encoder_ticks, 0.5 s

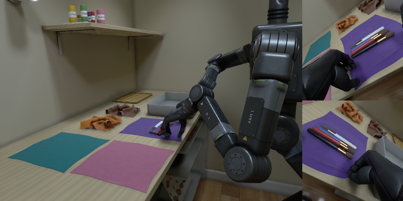R joints 73 43 -106 129 21 -76 102, 371 -101 815, 0 11 -99, 100 2 0, 0, tips 13 42 125, 19 52 126, 3 50 125, -12 47 121, -28 49 109. L joints 8 20 -38 133 -5 -90 46, 356 88 824, 7 -10 -99, -100 -2 -7, 28, tips 15 -25 124, 21 -68 126, 4 -68 125, -13 -69 122, -27 -71 109. Torso joints 294. Base. Camera 77 939 1191, 40 -89 -24, -91 -41 -2
2876,2535,839,3515,2288,1189,3212,0,13,42,125,19,52,126,3,50,125,-12,47,121,-28,49,109,2135,2279,1610,3557,1990,1024,2574,28,15,-25,124,21,-68,126,4,-68,125,-13,-69,122,-27,-71,109,294,0,0,2048

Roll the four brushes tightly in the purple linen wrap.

2874,2535,837,3512,2286,1191,3212,0,18,66,114,19,36,120,4,45,122,-12,47,121,-28,50,109,2124,2284,1610,3542,1985,1048,2578,28,15,-25,124,21,-69,126,4,-68,125,-13,-69,121,-27,-71,109,294,0,0,2048
